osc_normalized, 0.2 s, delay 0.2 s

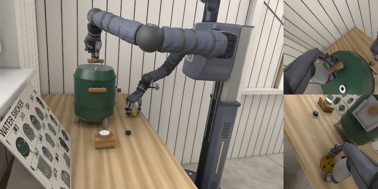R 379 -104 766, 1 1 -100, 76 64 1, 59, tips 15 11 124, 24 84 125, 6 84 126, -10 40 66, -21 39 59. L 598 5 1090, 1 -2 -100, -22 97 -2, 17, tips 15 -31 124, 24 -62 125, 7 -63 125, -10 -43 56, -22 -42 51. Base. Camera 474 1062 1251, -11 -95 -30, -99 9 8

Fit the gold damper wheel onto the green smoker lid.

[0.000, 0.000, 0.000, 0.000, 0.000, 0.000, 0.25, -0.003, 0.014, 0.000, 0.000, -0.020, 0.000, 0.000, -0.019, 0.000, 0.000, 0.000, 0.000, 0.000, 0.000, 0.000, -0.054, 0.207, 0.105, -0.002, -0.001, 0.214, 0.19, 0.000, 0.052, -0.001, -0.003, -0.049, 0.000, 0.000, -0.043, 0.000, 0.002, 0.002, 0.017, 0.004, 0.019, 0.026, 0.000, 0.000, 0.000]
